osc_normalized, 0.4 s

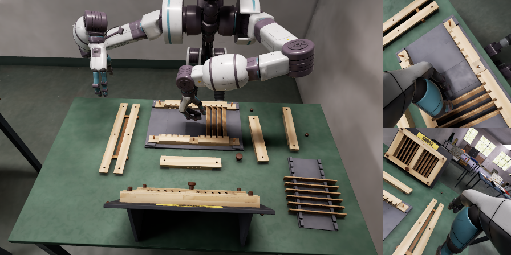R 501 -461 279, 0 0 -100, 100 0 0, 119, tips 21 -14 152, 30 130 154, 6 130 155. L 506 -39 92, -2 68 -73, -3 73 68, 8, tips 22 -44 153, 33 -73 155, 10 -73 154. Base. Camera 1410 -53 1055, -64 -2 -76, -3 100 0

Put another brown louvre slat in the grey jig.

[0.000, 0.000, 0.000, 0.000, 0.000, 0.000, -1.00, 0.000, 0.000, 0.000, 0.000, 0.000, 0.000, 0.000, 0.000, 0.000, 0.485, 0.475, 0.049, -0.126, -0.022, 0.327, 0.86, 0.000, 0.000, 0.000, 0.000, 0.000, 0.000, 0.000, 0.000, 0.000, 0.000, 0.000, 0.000]
